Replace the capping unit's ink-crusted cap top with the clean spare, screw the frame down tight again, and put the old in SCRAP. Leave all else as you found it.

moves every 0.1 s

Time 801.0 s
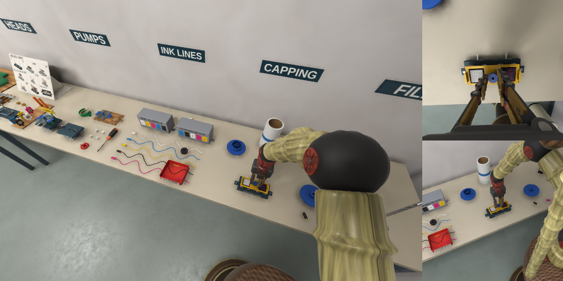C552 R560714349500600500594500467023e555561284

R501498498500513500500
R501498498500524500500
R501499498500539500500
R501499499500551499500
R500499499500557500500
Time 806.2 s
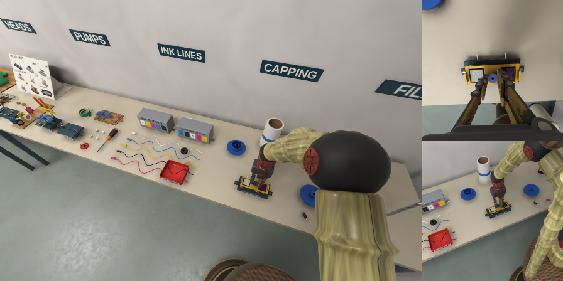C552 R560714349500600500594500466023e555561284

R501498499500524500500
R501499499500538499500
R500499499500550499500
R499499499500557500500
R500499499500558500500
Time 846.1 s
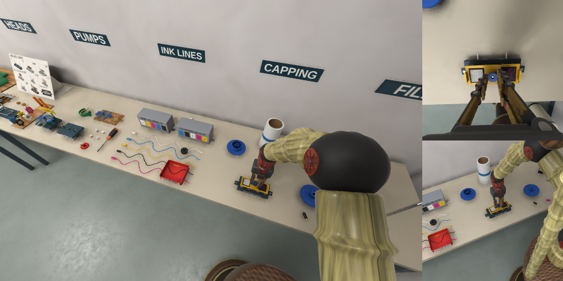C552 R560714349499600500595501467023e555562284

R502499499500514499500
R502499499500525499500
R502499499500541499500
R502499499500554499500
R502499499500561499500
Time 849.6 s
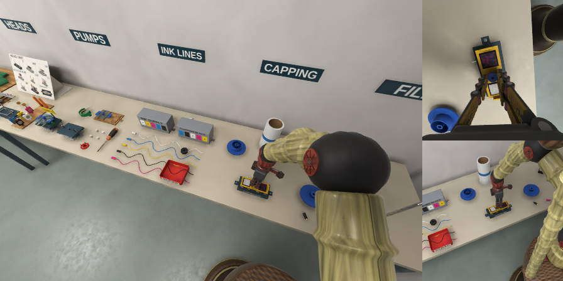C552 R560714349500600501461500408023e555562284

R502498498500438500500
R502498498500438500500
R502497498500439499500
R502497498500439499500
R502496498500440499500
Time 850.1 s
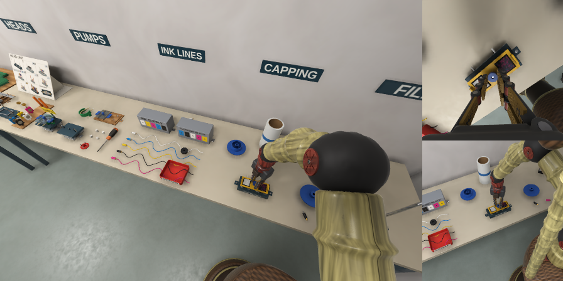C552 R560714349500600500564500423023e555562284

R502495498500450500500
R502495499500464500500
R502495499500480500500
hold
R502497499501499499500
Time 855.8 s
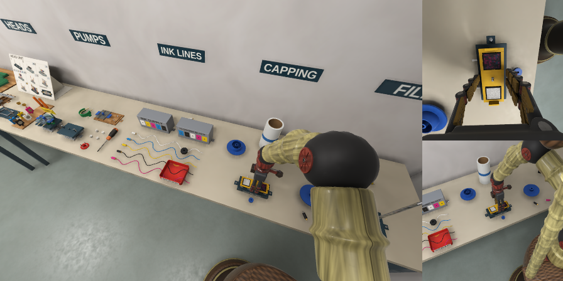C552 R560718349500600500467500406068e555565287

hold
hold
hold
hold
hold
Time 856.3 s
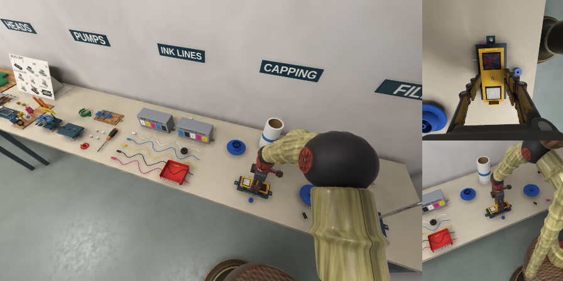C552 R560718349500600500467500406057e555565287

hold
R501499499501500500493
R501495499501500500504
R500488498
R501481502
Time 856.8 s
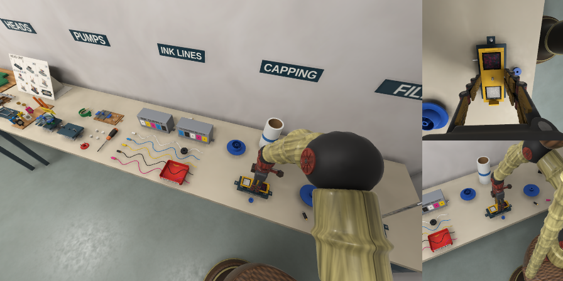C552 R560716349500600501467501406057e554563285

R503477507
R507480520
R512486535
R516497545
R518505549
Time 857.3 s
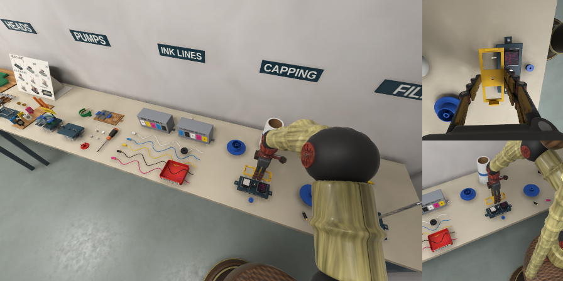C552 R565710364500600499467500406057e557565290

R515516542
R511527530501500500500
R506534515
R503532505
R501525500
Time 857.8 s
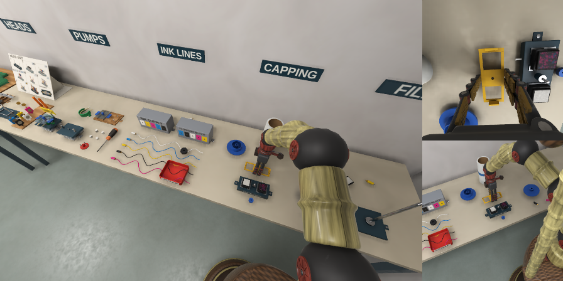C552 R569725376500600499467500405057e560579302

R500517498
R500509498
R500503498
hold
hold
R500499499
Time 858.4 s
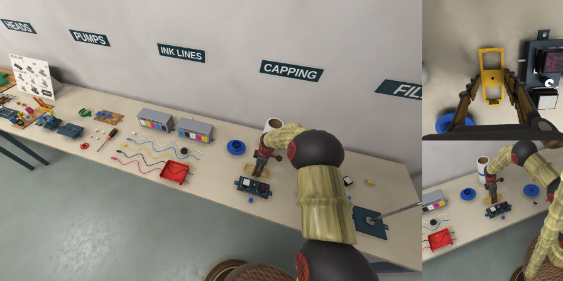C552 R569728376500600500467500406057e560583304

hold
hold
hold
R500498499
hold
hold
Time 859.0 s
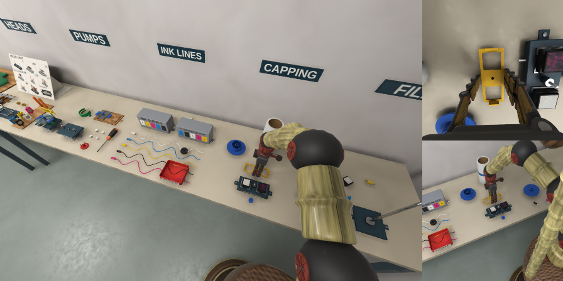C552 R569728376500600500467500406057e560583304

hold
hold
R500498498500500500510
R500498498500500500509
hold
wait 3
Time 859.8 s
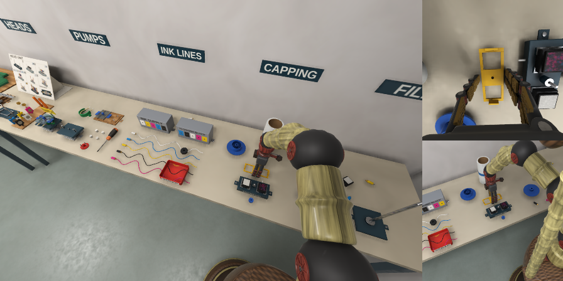C552 R569728376500600500467500406066e560582304

hold
hold
R501495498
R501489498
R501476495
R500462491
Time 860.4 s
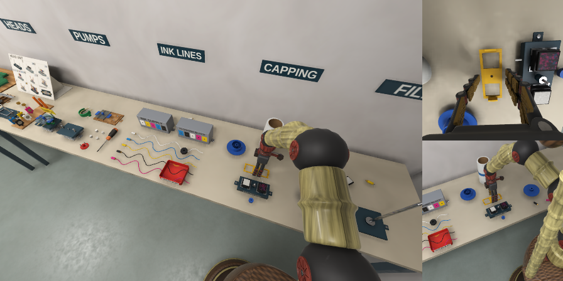C552 R569722375500600500467500406066e560579301

R500456481
R501461466
R502475453
R502488447
R502500449
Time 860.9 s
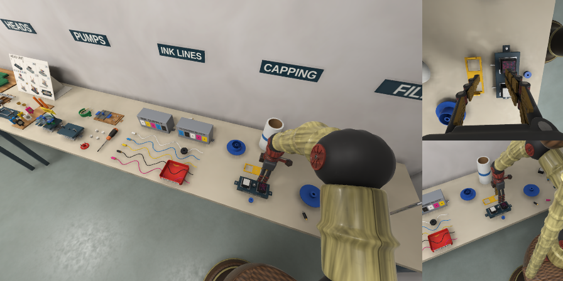C552 R570709356500600501467501406066e559563287

R502508457
R501515471
R501521485
R500522494
R500517498
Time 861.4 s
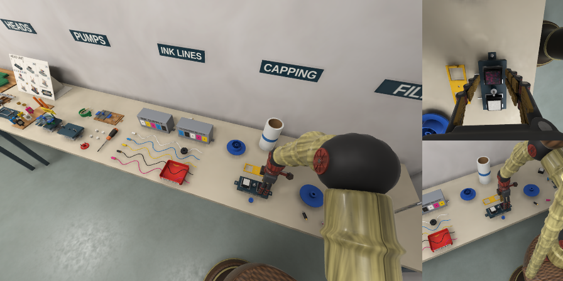C552 R570719346500600500467500406066e560563285

R500509498
hold
hold
hold
hold
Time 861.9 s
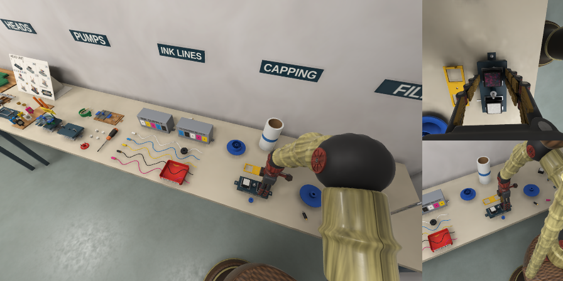C552 R570720345500600500467500406066e560565286

R500499500500500500476
hold
hold
hold
hold
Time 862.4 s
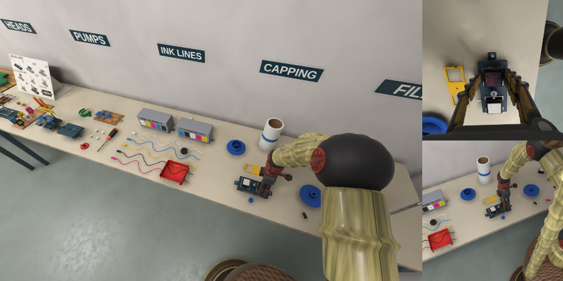C552 R570720346500600500467500406059e560565286

hold
hold
hold
hold
R501498499500500500493
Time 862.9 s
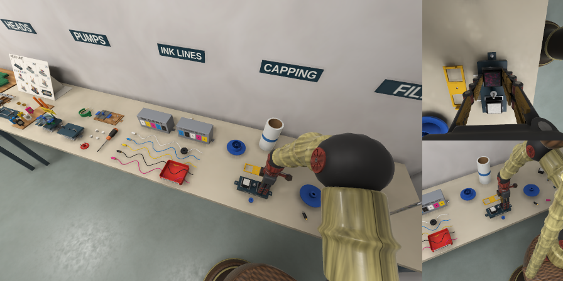C552 R570720346500600500467500406047e560565286

R501494499500500500504
R500487499
R498476499504500500500
R494464501509499499500
R486459502514499499500
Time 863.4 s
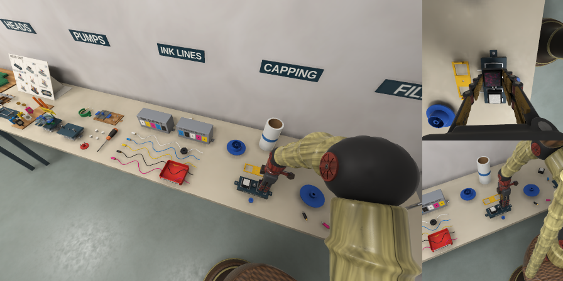C552 R568710346501600508468508406047e558559279

R474462505517500499500
R464472507520500500500
R457481511521499501500
R460490510519499502500
R469495507514499503500
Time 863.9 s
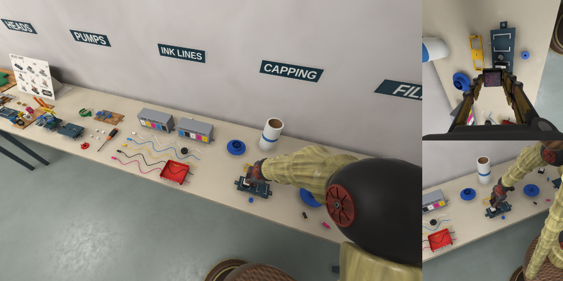C551 R551699351501591540468539413047e550550264

R476498505511499503500
R478497505510499502500
R478497503509499502500
R479497503508499503500
R480498504507499503500
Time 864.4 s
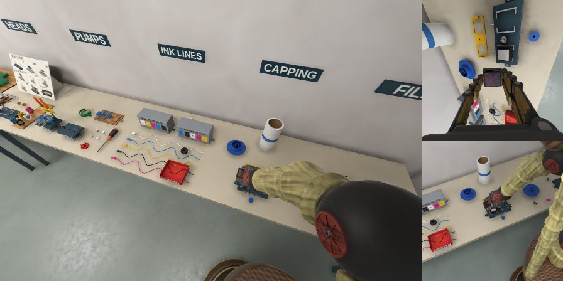C551 R540699354497584554468550420047e546554259

R481499503506499503500
R481499503506498503500
R482498503506498503500
R477498504506498504500
R464497506508498506500
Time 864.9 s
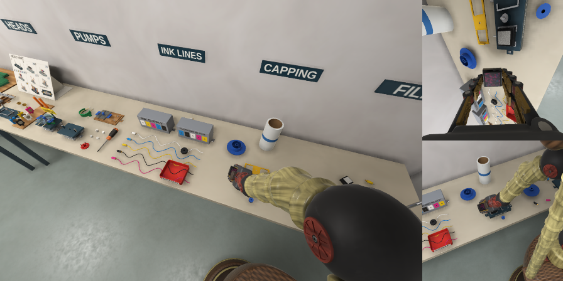C551 R529699357491577563467557425047e544556258

R452498509508497507500
R446498509506496507500
R445498510502496507500
R446498510498496506500
R446498510494496504500
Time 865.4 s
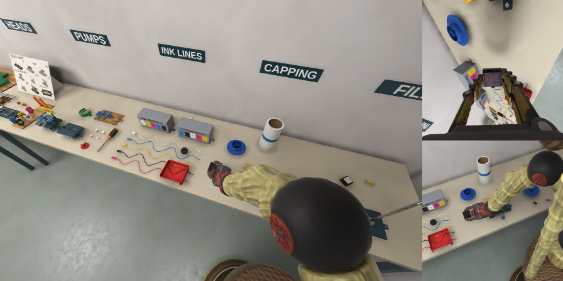C552 R502699362479573565464557426047e535560263

R447498510490496502500
R448498509486497500500
R449498508483497498500
R450498508482498496500
R450499507481498494500
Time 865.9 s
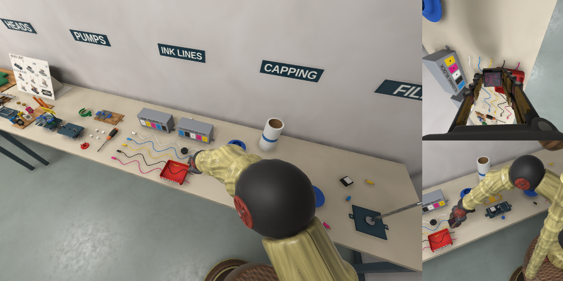C552 R476699368480588542469535412047e524562271

R451500507481499493500
R454502506481499493500
R459506506482499492500
R464512506484499492500
R469517505486500493500
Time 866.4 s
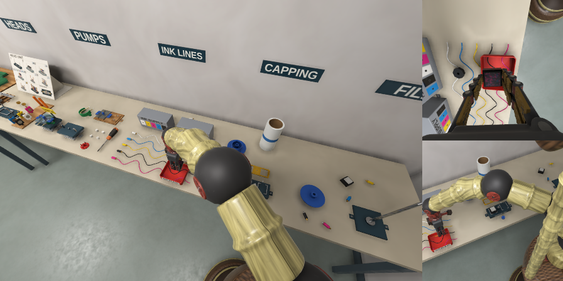C552 R455703371494599511474509404047e507575286

R478521502489500494500
R488521500492500496500
R496517498496500497500
R499510498498500499500
R500504498
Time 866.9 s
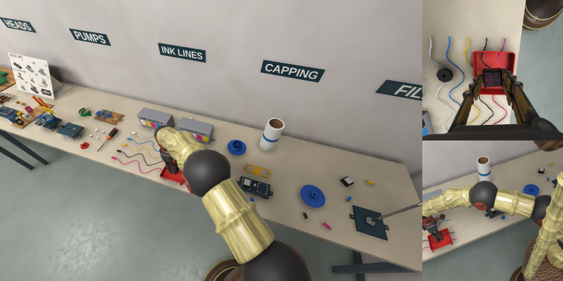C552 R450713372500600500474500403047e500589295

hold
Re502528496
hold
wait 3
R500505499500502500500
R499512499500504500500
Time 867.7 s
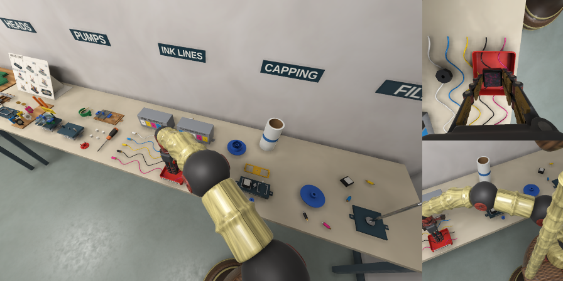C552 R450715372500600500473500404047e499590296

R498521498500505500500
R497523498501504500500
R498520498501503500500
R499513498
R499504498
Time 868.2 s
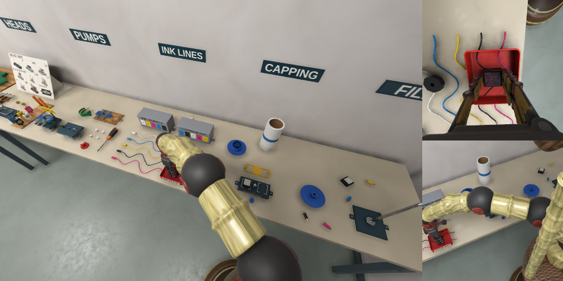C552 R449725372500600500468500405047e497597297

hold
R501499498
hold
hold
hold
R500499499500500500511
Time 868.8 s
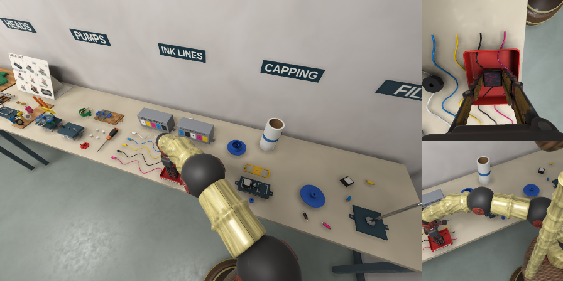C552 R448725372500600500468500405047e497597298

hold
hold
hold
hold
hold
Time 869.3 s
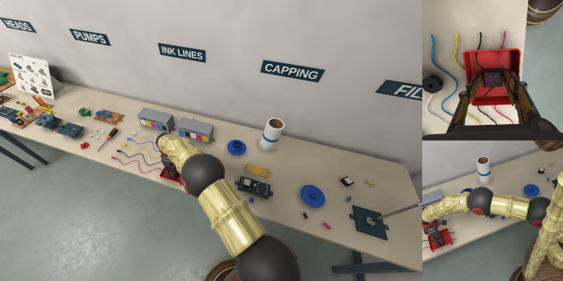C552 R448725372500600500468500405058e497598298

R501492498
R501484498
R502469499501500501500
R506455499503501502500
R517448498506502503500
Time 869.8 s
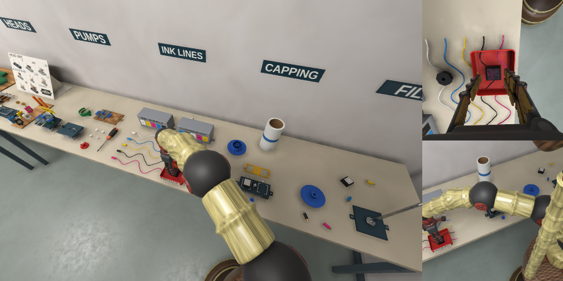C552 R450712371498600503467502406058e500589294

R534454496508502504500
R550468496510502506500
R560481497512503506500
R565492496514504506500
R565496496515504505500
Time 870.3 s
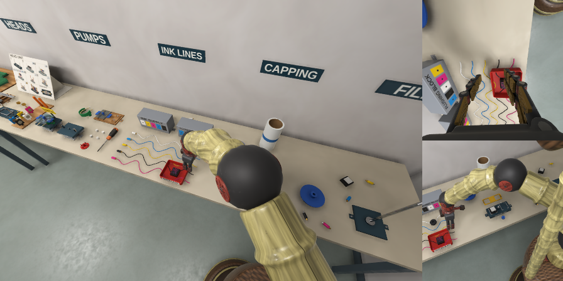C552 R477701371488596525461518410058e517568282

R565498495515504504500
R565497496515505503500
R566498495515506502500
R567498496515506501500
R560498496513506500500
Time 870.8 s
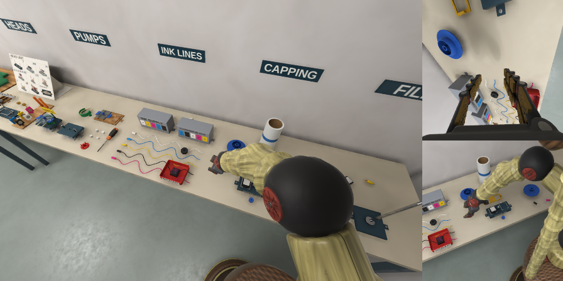C552 R510701369487585551451539422058e534560271

R547498497509505500500
R539498499507505499500
R536498499506505499500
R532498499505504499500
R523498498503503499500
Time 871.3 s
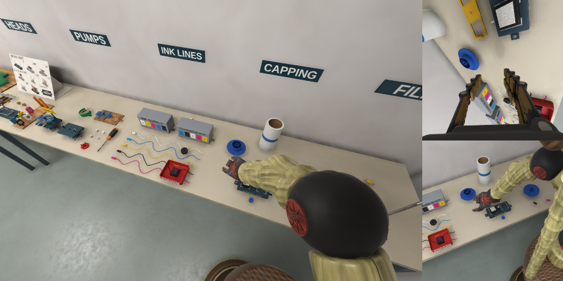C552 R527700369491579561446547430058e542561266

R516498498502502499500
R512498498502502499500
R512498498502502499500
R512498498502502500500
R512498499
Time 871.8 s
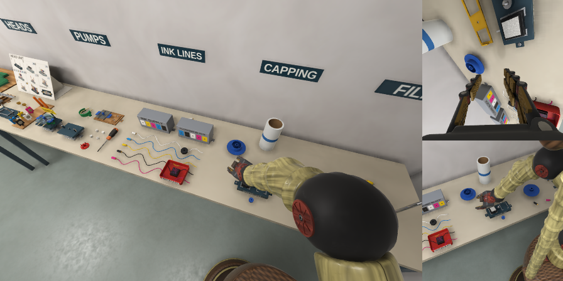C552 R534700368494577563444550434058e544561265

R512498498502501500500
R512498498502502499500
R511498498
R509498498501501500500
R510499498502501500500
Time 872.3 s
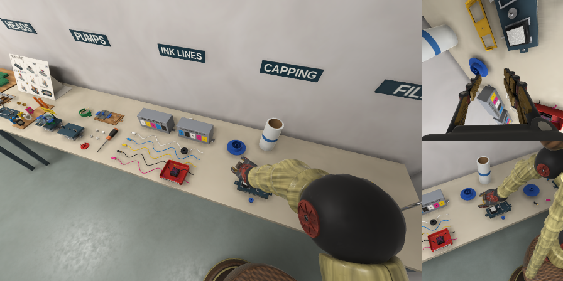C552 R539700368495576565443552436058e546561264

R521499497503504499500
R543498497504507498500
R561497496504509498500
R569497495504510497500
R569498494502511497500
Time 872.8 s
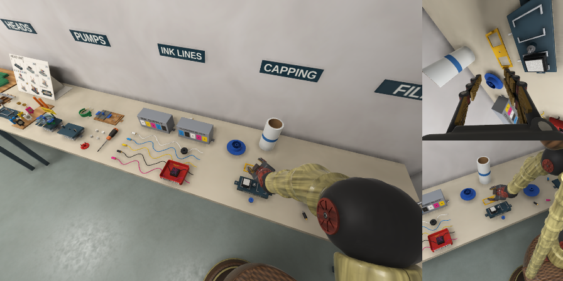C552 R564700367507571570437557447058e553562263

R568499494500512497500
R569499494498512497500
R569499494496511498500
R569498494494511499500
R569498494493511500500
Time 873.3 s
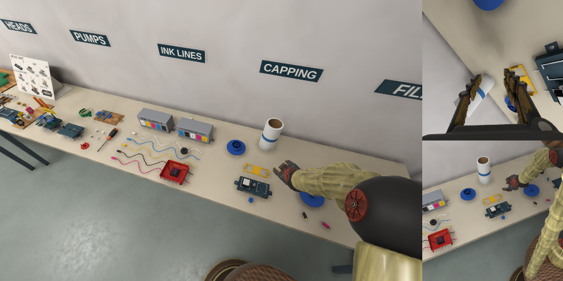C552 R598700364521575562430556456058e564562264

R564498495492510500500
R551498495493507501500
R539498496494505501500
R534498495494505501500
R532498495495504501500
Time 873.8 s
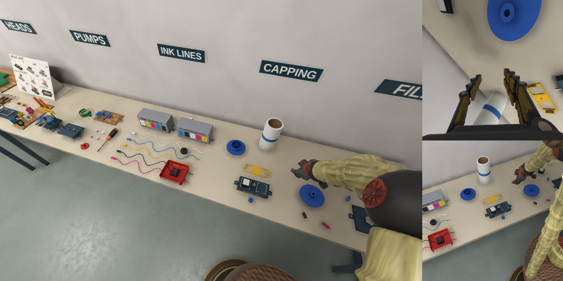C552 R620701362525583550424549458058e572563267

R525498496496503501500
R517499496497502501500
R513498497
R511498497499501500500
R511498497498501500500
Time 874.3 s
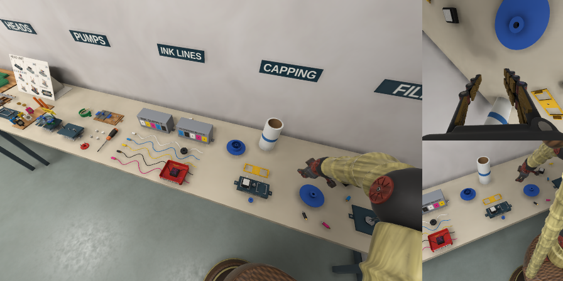C552 R628701362525585546422546458058e576564268

R511498498498501501500
R511498498498502501500
R510498498
R510497499498501500500
R510497498498501501500
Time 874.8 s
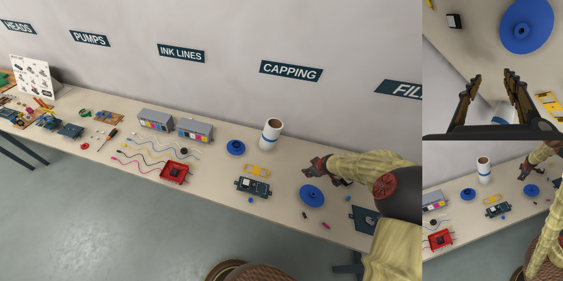C552 R633700361525587542421544457058e579564269

R510499497
R509500497499501501500
R509500497498501501500
R518498498496502501500
R539499495492503504500
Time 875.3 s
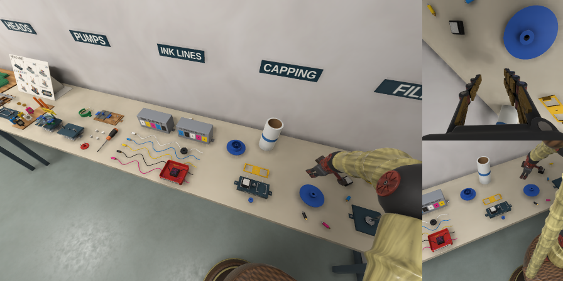C552 R640701361524590537419540457058e582565271

R558499494488505506500
R568499494486505508500
R567500494486505509500
R566500494487504509500
R562505493489503508500
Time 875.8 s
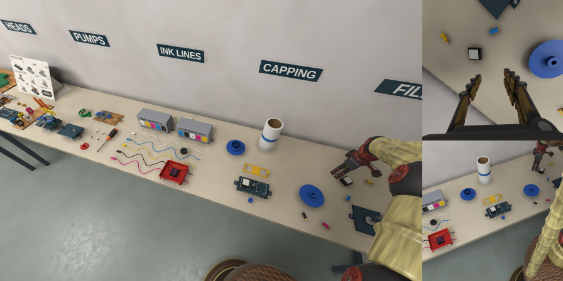C552 R673701358511599513411516457058e602578280

R557515493490503508500
R546524494491503507500
R531530497494502505500
R515529498496501503500
R504521498498501501500
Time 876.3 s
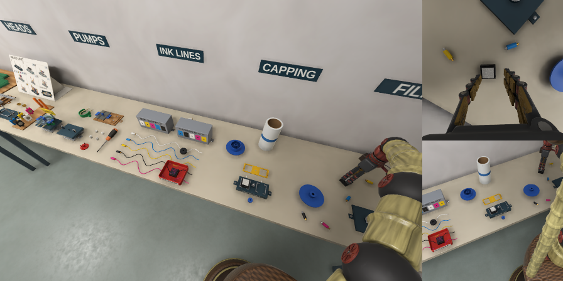C552 R690714355500600501409500459058e619603287

R499511499
R498504500
R498501500500500500500
hold
Re507492508
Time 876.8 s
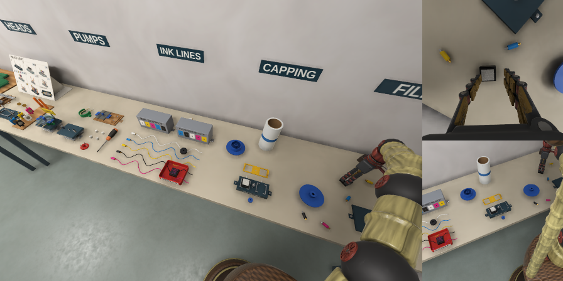C552 R691718356500600500408500460058e621607288

hold
hold
hold
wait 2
R497498500
hold
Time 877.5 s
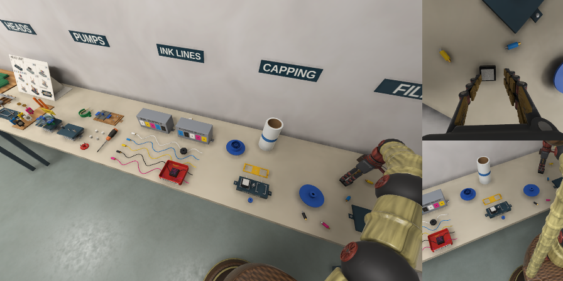C552 R690718356500600500408500460058e621607288

Re506490508
hold
hold
R504500501500500500504
R509503504
R509512503
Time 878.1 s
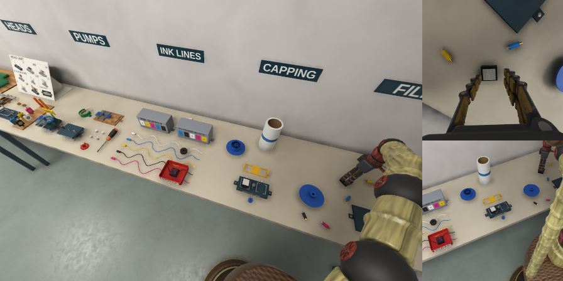C552 R693718357500600500408500460058e622609289

R505520502
R501519500
R499512499
R499504499
hold
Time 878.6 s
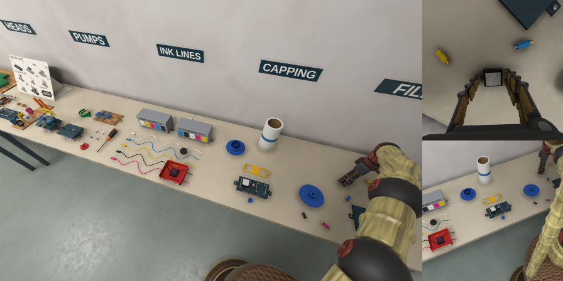C552 R694726357499600500408499460062e624616290

hold
hold
R498498499500500500479
hold
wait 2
R499498499
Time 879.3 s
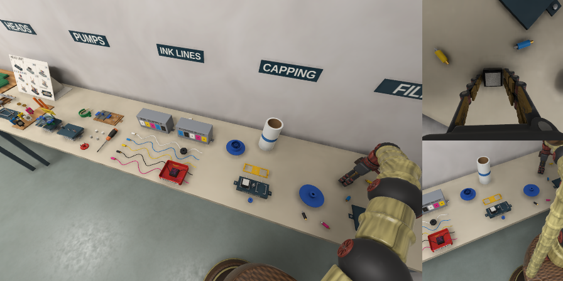C552 R694726357500600500408499460052e624617290

hold
hold
hold
R498498499501500499492
hold
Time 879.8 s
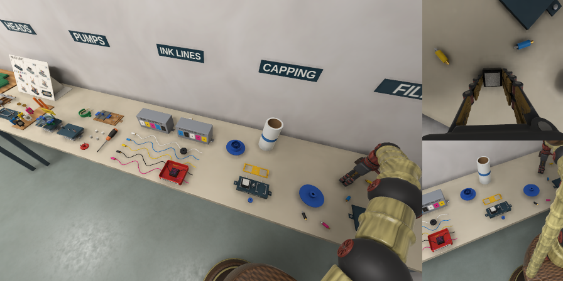C552 R694726357500600500408500460047e624616290

R498494499
R499487499
R498475500502500498500
R496462499505499494500
R491454499509497490500
